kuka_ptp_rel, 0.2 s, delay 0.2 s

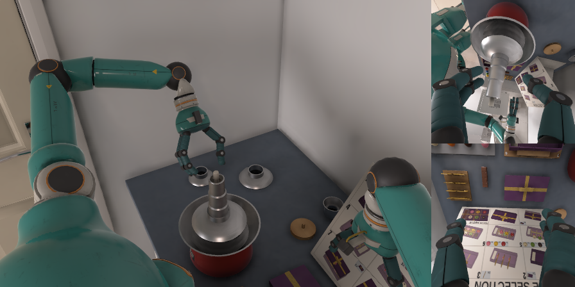R joints 103 53 -68 95 99 -97 -25, 492 -120 246, 0 0 -100, 0 100 0, 126, tips 0 -75 146, 12 74 147, -12 74 147. L joints 91 105 -82 107 -34 72 15, 386 309 251, -6 -66 -75, 99 4 -12, 68, tips 0 43 145, 12 -42 146, -12 -42 147. Torso joints 458. Base. Camera 48 -389 924, 37 70 -62, 86 -50 -5

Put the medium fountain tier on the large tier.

R: PTP_REL {A1 -0.20, A2 -0.03, A3 -0.08, A4 0.03, A5 -0.04, A6 0.12, A7 -0.02}
L: PTP_REL {A1 2.93, A2 -5.21, A3 -4.89, A4 -6.42, A5 -4.61, A6 -1.27, A7 0.39}
L: GRIP(67.6)
